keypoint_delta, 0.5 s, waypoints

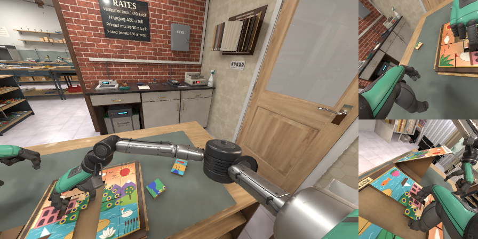R -308 428 219, -10 99 -4, -93 -10 -36, 57, tips 15 9 124, 24 81 125, 7 81 125, -10 42 57, -22 41 52. L -539 385 279, 0 100 -1, -48 -1 -88, 66, tips 15 -6 124, 24 -87 125, 6 -87 125, -10 -40 66, -22 -39 59. Base. Camera 468, 2 47 88, 100 -5 0

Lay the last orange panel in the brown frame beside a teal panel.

R485499494495505498479492492t500497500i500506500m500505500r500498510l501497507 L500500500498499496502499504t500500500i500500500m500500500r500500499l500500500 B500500500
